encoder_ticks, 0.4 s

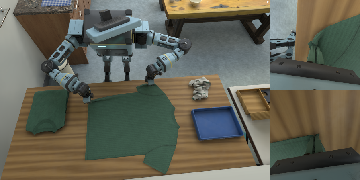R joints 106 37 -86 102 79 -88 -32, 506 -163 15, 0 1 -100, -99 -11 0, 5. L joints 123 78 -112 137 77 -77 -24, 339 324 14, -1 0 -100, 100 10 -1, 4. Torso joints 371. Base. Camera 1046 200 1172, -49 0 -87, -1 100 1
3255,2469,1072,3205,2944,1048,1685,5,3448,2930,779,3607,2929,1170,1778,4,371,0,0,2048

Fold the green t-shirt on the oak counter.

3253,2470,1074,3202,2948,1050,1681,0,3447,2930,779,3605,2930,1170,1777,6,371,0,0,2048
